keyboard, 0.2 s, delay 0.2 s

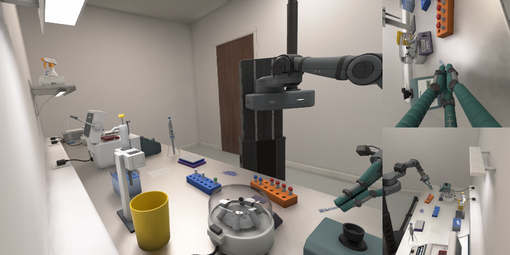R 374 317 467, -81 59 4, 33 40 85, 5. Base. Camera 364, -1 17 99, 100 8 0

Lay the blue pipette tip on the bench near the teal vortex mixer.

> f5 x5
